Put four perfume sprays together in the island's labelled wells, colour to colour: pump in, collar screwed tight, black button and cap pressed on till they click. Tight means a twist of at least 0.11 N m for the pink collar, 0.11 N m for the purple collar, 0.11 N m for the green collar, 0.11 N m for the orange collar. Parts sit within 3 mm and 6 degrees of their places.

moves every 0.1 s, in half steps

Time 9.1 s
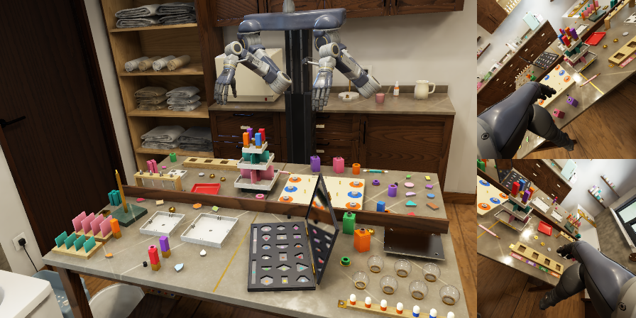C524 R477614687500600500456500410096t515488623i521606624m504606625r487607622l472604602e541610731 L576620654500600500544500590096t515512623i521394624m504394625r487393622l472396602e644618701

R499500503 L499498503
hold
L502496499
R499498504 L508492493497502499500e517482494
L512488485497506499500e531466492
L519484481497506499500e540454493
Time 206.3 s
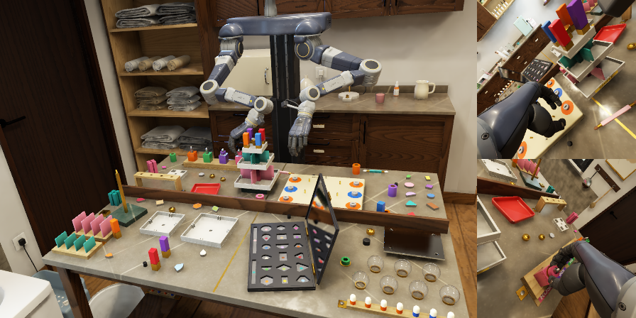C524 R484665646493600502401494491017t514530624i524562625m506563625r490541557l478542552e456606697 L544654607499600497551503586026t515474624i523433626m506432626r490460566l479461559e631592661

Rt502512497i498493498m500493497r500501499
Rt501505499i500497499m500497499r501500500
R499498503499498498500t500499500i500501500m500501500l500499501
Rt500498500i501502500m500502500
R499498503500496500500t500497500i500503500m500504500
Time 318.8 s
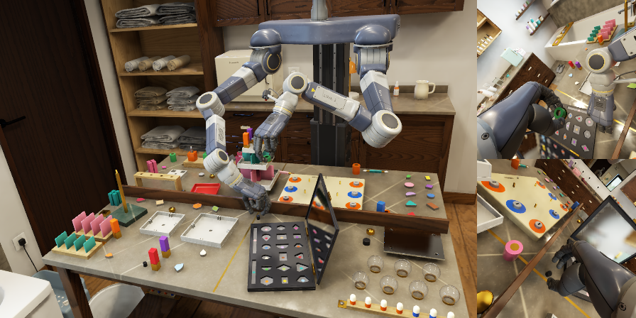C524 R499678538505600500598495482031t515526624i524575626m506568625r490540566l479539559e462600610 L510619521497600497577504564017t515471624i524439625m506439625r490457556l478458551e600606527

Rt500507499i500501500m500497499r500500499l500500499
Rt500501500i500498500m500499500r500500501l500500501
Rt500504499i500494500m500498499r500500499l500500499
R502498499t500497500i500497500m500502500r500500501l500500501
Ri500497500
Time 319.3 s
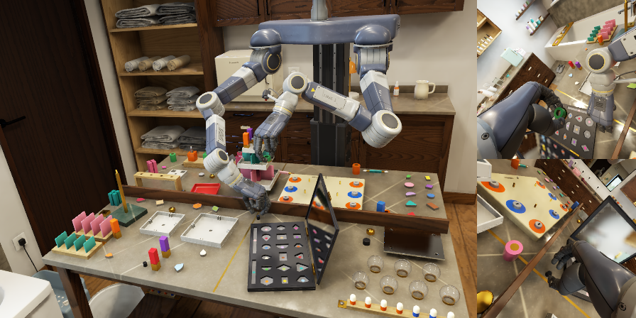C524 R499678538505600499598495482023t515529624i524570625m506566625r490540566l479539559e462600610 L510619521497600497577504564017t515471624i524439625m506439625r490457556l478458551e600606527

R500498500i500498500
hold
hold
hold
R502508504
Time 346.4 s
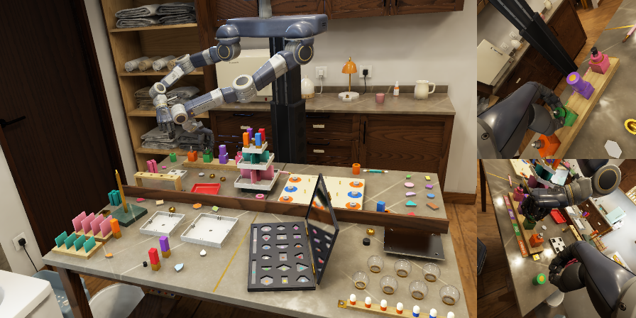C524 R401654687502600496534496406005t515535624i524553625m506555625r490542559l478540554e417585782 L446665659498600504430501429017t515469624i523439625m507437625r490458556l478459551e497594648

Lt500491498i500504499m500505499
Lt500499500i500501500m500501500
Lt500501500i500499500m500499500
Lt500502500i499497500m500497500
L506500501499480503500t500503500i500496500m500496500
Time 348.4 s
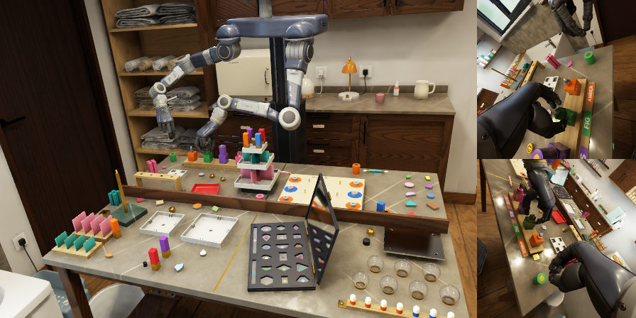C524 R401654687502600496534496406005t515535624i524553625m506555625r490542559l478540554e417585782 L446665660500600498589501545032t515477625i524430625m507430626r490460566l478461559e543631644

L501502497499390498500
L502500496499390498500
L503500498499390498500t500498500i500501500m500502500
L503498501499390498500t500494500i500505500m500506500e402460547
L504498502501390497500
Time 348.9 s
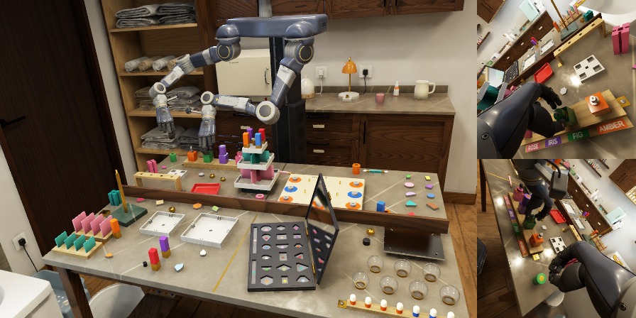C524 R401654687502600496534496406005t515535624i524553625m506555625r490542559l478540554e417585782 L445665659502600499507501600026t515474625i524433625m507433626r490460566l478461559e520625655

L504498502501418497500t500495500i500505500m500506500
L504498502499462498500t500495500i500505500m500506500
Lt499500500i500505500m500501499
L504498499500502500500i500505500
L504500499500532500500t500497499i500501500m499503499
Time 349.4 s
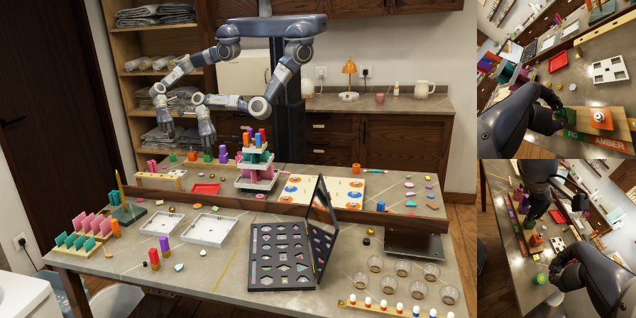C524 R401654687502600496534496406005t515535624i524553625m506555625r490542559l478540554e417585782 L445665660503600500483501599021t515473625i524439626m507436625r490460566l478461559e512621661

L503500501500574500500t501489498i499502499m499506499r500500499
L504500502500600500500t502483496i499505498m499509498r500500497l501500497e573536448
L504500502500608500500t501480494i499507497m500509496
L506500501500610500500i499508497m500510496r500500497
L506500501500610500500r500500497l501499498e590520463
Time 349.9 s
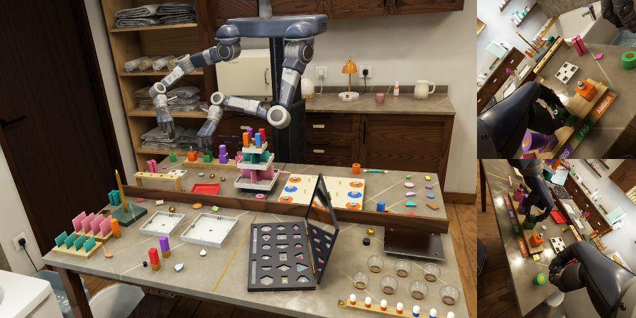C524 R401654687502600496534496406005t515535624i524553625m506555625r490542559l478540554e417585782 L446665660502600497570500571016t516470625i524439625m506437626r490460563l479460556e532630649

L503498501501608502500m500510496l501499498
L503500501501608502500r500500497l500499498e563496457
L503500501499608503500
L504498499499606503500t499482494r500499497l500500498
L503500498500602500500
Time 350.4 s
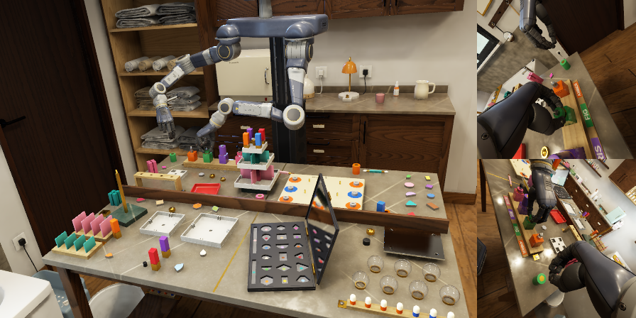C524 R401654687502600496534496406005t515535624i524553625m506555625r490542559l478540554e417585782 L446665660498600496598501478016t516470625i524439625m506437626r490459559l478459553e546627636

L502500496502598499500r500499498l500499498
L502500496502596499500
L503500498500596500500r500499498l500499498
L502500496500598500500
L501500497502604499500
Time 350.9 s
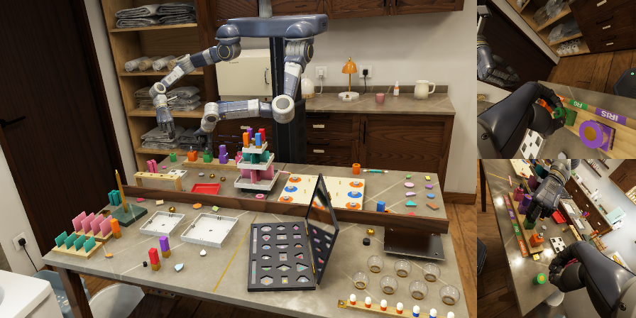C524 R401654687502600496534496406005t515535624i524553625m506555625r490542559l478540554e417585782 L446665660496600498542500409016t516470624i524439625m506437626r490458556l478458551e535614626

L501500497502608499500t499483494r500498499
L499498498502610499500
L500498500499610498500e378432558
L500500500499608498500
L500498500500600500500
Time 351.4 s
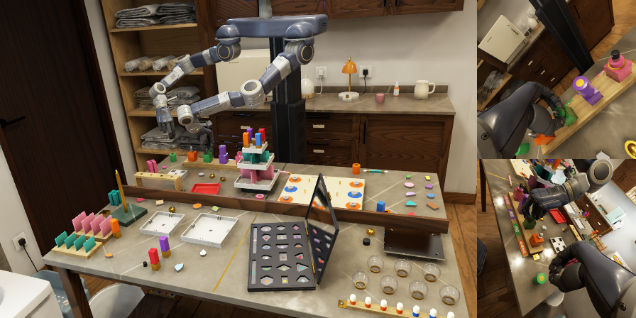C524 R401654687502600496534496406005t515535624i524553625m506555625r490542559l478540554e417585782 L446666659497600503453501412016t516470624i524439625m506437625r490457555l478458551e505598637

L501496502500564500500
hold
L504498502499504498500
Lt498483495i499506499m499511496
hold
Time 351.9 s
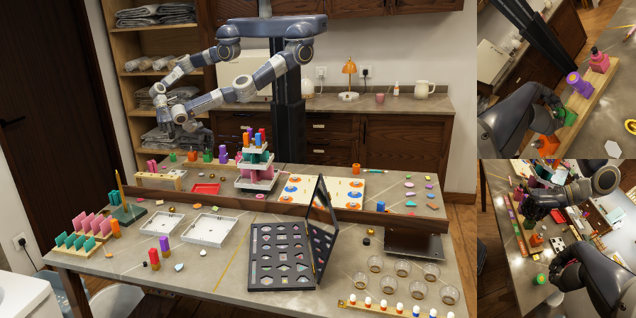C524 R401654687502600496534496406005t515535624i524553625m506555625r490542559l478540554e417585782 L446665659498600504430501429016t515470624i524439625m506437626r490457555l478458551e497594647

Lt499486496i499505498m500509496
Lt500495499i499502499m500504499
Lt501500500i500499500m500499500
Lt501502500i500498500m500498500
L504498499501496502500t500502500i500496500m500496500
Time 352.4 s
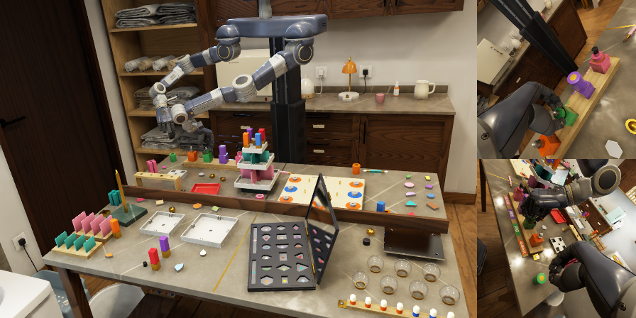C524 R401654687502600496534496406005t515535624i524553625m506555625r490542559l478540554e417585782 L446665660498600503430501429020t516472625i524438625m506436626r490457555l478458551e497594647

L504500499498462501500t500503500i500495500m500496500
L507500500500420500500t500505500i500492500m500494500r500501502l500501501e573538417
L507498500503398501500t500504500r500502506l501502505
L507498500501392502500r500502504l500502504
L505498504500390500500r500502507l501501506e611556447
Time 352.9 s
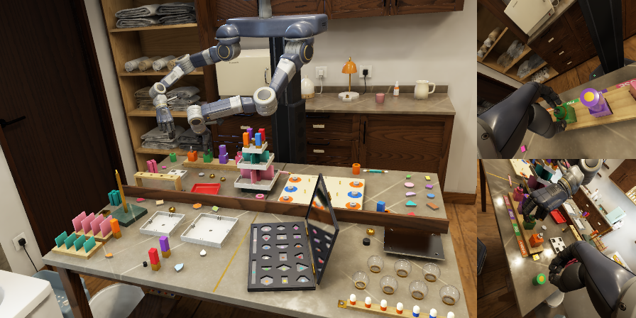C524 R401654687502600496534496406005t515535624i524553625m506555625r490542559l478540554e417585782 L446666659496600500503500400032t515477625i524430625m506429626r490459560l478460555e517605630

L503498505502390499500
L502498503502396499500r500501505l501500504
L502498503501402502500l500500502
L502498503501406502500
L502498503503408501500
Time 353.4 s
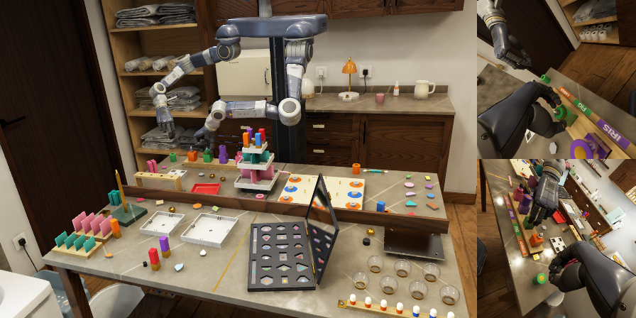C524 R401654687502600496534496406005t515535624i524553625m506555625r490542559l478540554e417585782 L446666660497600498577501437033t515477625i524429625m506429626r490460566l479461559e541617626

L501498502500408500500
L501498502500406500500
L500498500500402500500e499544558
L502500499500396500500
L502500499499392498500e453520557
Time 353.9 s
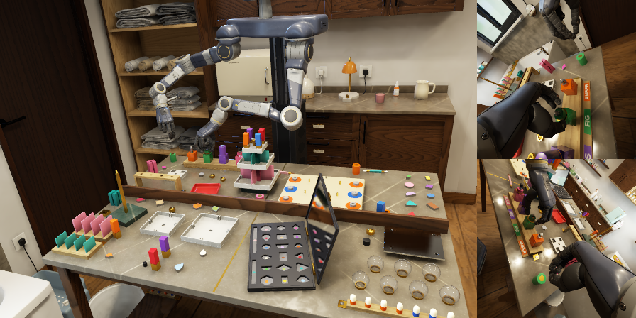C524 R401654687502600496534496406005t515535624i524553625m506555625r490542559l478540554e417585782 L446665660500600498595501532033t515477625i524429625m506429626r490460566l479461559e544629640

L502502499499390498500
L501502497499390498500t500496500i500502501m500504500
L503502498499390498500t500494500i500504501m500506500e405478541
L504498499499394498500i500504500
L503496501499430498500t499495500i500507500m500506500
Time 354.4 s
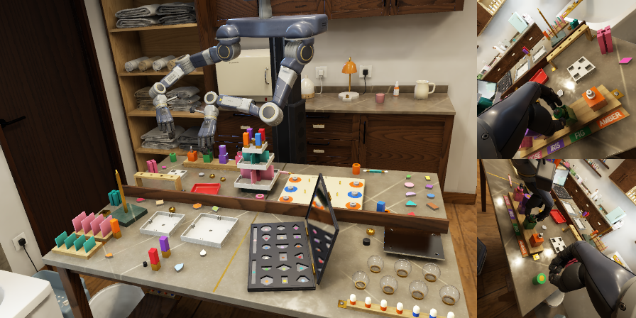C524 R401654687502600496534496406005t515535624i524553625m506555625r490542559l478540554e417585782 L445665660502600499526501596023t515472625i524433626m506435626r490460566l479461559e524627652

L504498502499472498500t500495500i500507500m500506500
Lt499500500m500501500
L504500499499506498500t500500499i499507499
L504500499500544500500t500497499i499503499m500503498
L503500501500584500500t501489498i499504499m500506498e568522458
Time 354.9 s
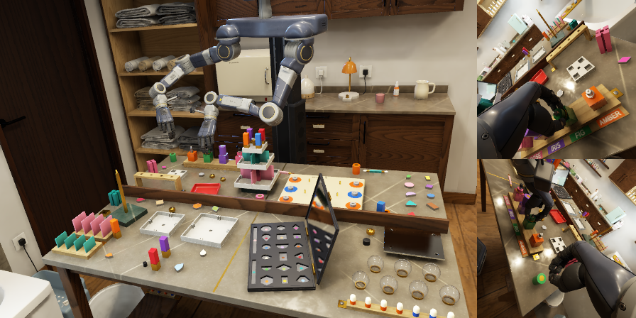C524 R401654687502600496534496406005t515535624i524553625m506555625r490542559l478540554e417585782 L445665660502600498542501591019t515472625i524440626m506437626r490460566l479461559e524627652

L506500501500604500500t501483496i499504498m500508497r500500497l500500498
L506500501500610500500t501478493i499508497m500510496l501500497
L506498501500610500500e575504458
L503500501500608500500t500481494m499510496r500500497l501499498
L503500501501606502500m499511496l500500498e536470438
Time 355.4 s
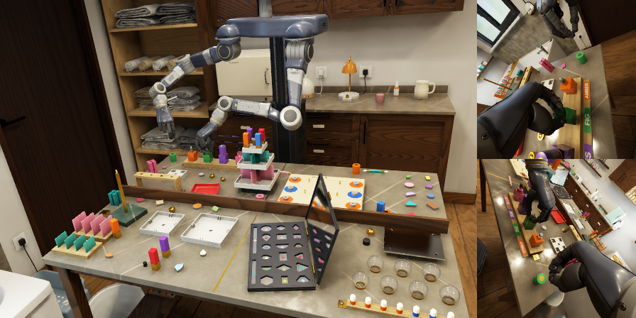C524 R401654687502600496534496406005t515535624i524553625m506555625r490542559l478540554e417585782 L446666660500600496599500512016t516469624i524440625m506437626r491460562l479460556e544629641

L503500501501602502500r500500497l500500498
L503500498501598502500
L505500497500594500500r500500497l500499498
L502500496500592500500
L501500497502592499500
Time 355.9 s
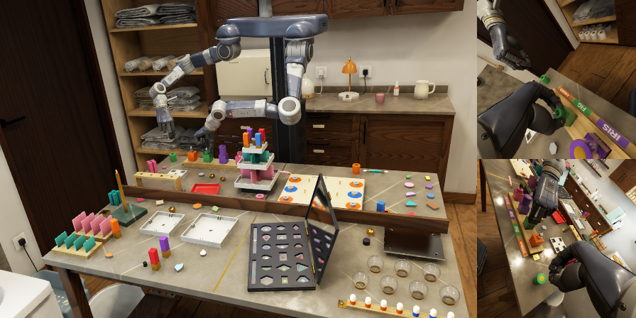C524 R401654687502600496534496406005t515535624i524553625m506555625r490542559l478540554e417585782 L446666660497600497571500430016t516470625i524441625m506437626r491460558l479459553e541616625

L501500497502594499500r499499498l500499498
L502500499502602499500
L502500499500608500500
L502500499500610500500t499482494r500498499
L500500500500610500500
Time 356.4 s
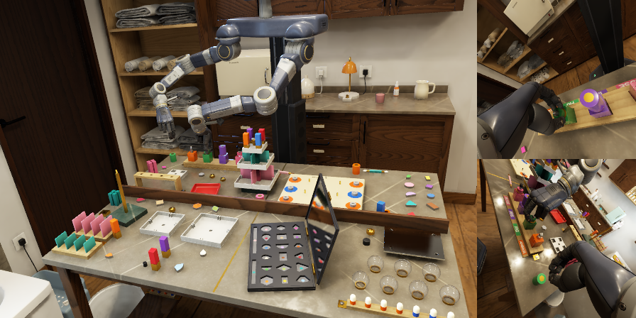C524 R401654687502600496534496406005t515535624i524553625m506555625r490542559l478540554e417585782 L446666660496600501481500402016t516470624i524441625m506437626r490458556l478458551e517604629

L500500500500608500500
L500498500499600498500
L501498502499564498500
L502498503500524500500
hold
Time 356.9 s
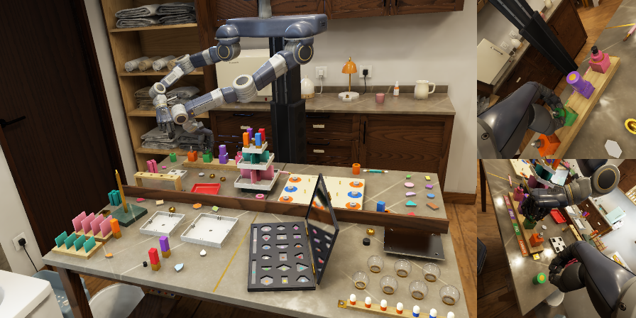C524 R400654687502600496534496406005t515535624i524553625m506555625r490542559l478540554e417585782 L446666659497600504430501429016t516470624i524441625m506437626r490458556l478458551e498594646

hold
Lt499490497i499504499m500506498
Lt500499500i500501500m500501500
Lt500501500i500499500m500499500
L504498502500494500500t500502500i500497500m500497500
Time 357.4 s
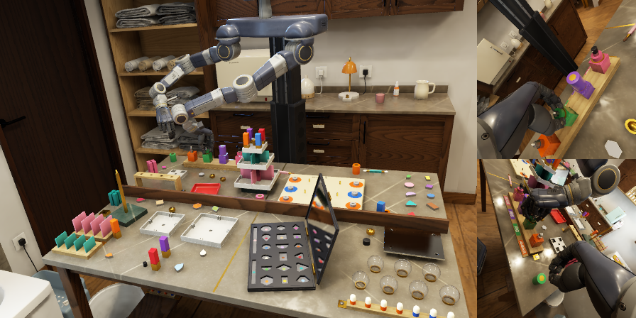C524 R401654687502600496534496406005t515535624i524553625m506555625r490542559l478540554e417585782 L446665660498600504430501429019t516472625i524440625m506436626r490458556l478458551e498594647

L504500502500458500500t500503500i500496500m500496500e532512453
L506500501500418500500t500506500i500491500m500493500r500501502l500501501
L509498499502398499500t500505500m500495500r500501504
L506496501503390501500t500503500i499493500l500502505e611556428
L504498502500390500500i499497500r500501506l500501504
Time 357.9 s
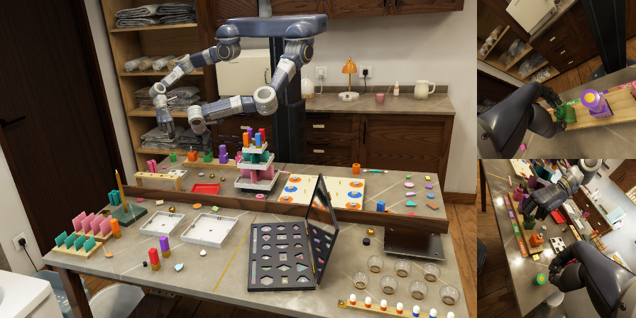C524 R401654687502600496534496406005t515535624i524553625m506555625r490542559l478540554e417585782 L446666659496600500505501400033t515477625i524430625m506429626r490459560l478460554e518604629

L503498505500392500500i500499500r500501505
L502498503501396502500r500501505l501501503e593544482
L502496503501402502500r500500502l501501503
L502498503503406501500r500500502
L502498503503410501500l500500502
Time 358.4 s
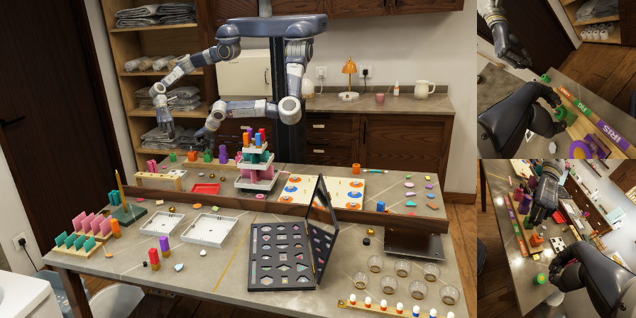C524 R401654687502600496534496406005t515535624i524553625m506555625r490542559l478540554e417585782 L446666660497600498578501438033t515478625i524429625m507429626r490460565l479461558e541615625

L501498502500412500500
L500498500500410500500
L500500500500406500500
L502500499500400500500
L502500499499394498500e454526558
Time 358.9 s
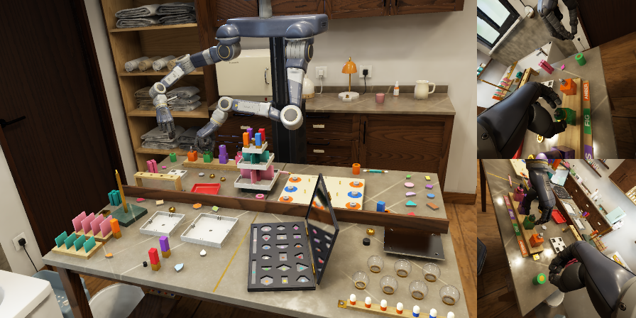C524 R401654687502600496534496406005t515535624i524553625m506555625r490542559l478540554e417585782 L445665660499600497598501520033t515478625i524429625m507429626r490460566l478461560e544628638

L503500498499390498500
L502502496499388498500e415492546
L503502498499388498500
L502498499499392498500t500496499i500502500m500504499
L504498502499428498500t500493499i500505500m500506499
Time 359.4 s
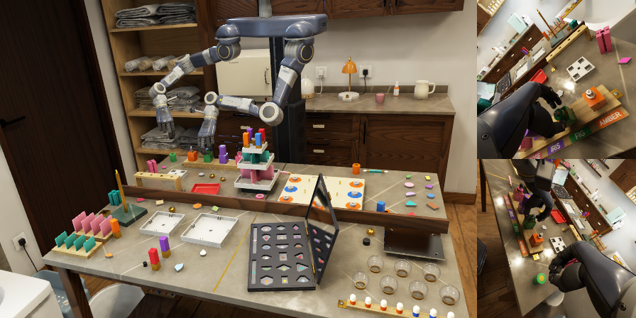C524 R401654687502600496534496406005t515535624i524553625m506555625r490542559l478540554e417585782 L445665660502600499527501596030t515476624i524430625m506431625r490460566l478461560e524626651

L505498504499470498500m500506500
Li500505500m500505500
L504500499t500497500i500505500m500505500
Lt499502500i500505500m500501500
L503500501502504499500i500505500m500499500
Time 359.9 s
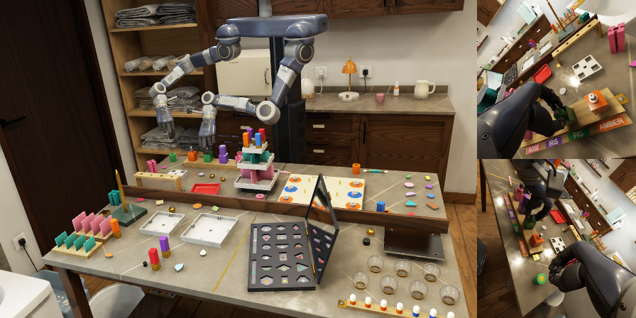C524 R401654687502600496534496406005t515535624i524553625m506555625r490542559l478540554e417585782 L446665660503600499521501598021t515473624i524438625m507436626r490460566l478461560e520625654

L503500501500536500500i500505500e524506478
L503500501500576500500i499505500
L506500501500596500500i499506500
L507498500498602501500t501493499i499503499m500504499e583516458
L506498501498602501500t501486497i499505498m499508498r500500497l501499498
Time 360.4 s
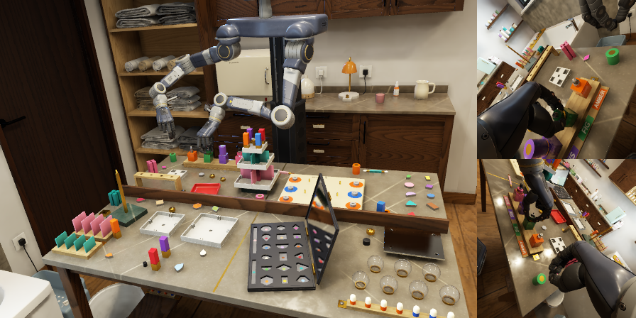C524 R401653687502600496534496406005t515535624i524553625m506555625r490542559l478540554e417585782 L446665660501600496582501557018t515473624i524443626m507437625r490460566l479461560e536629645

L504500502500602500500t502479494i498508496m499510496e560494454
L501500502501602502500r500500497l501499497
L503500498501602502500i498509496m500511495r500500497l500500497
L505500497500598500500t500483495m500512495r500500497e502444427
L505498497500592500500r500500497l500500498
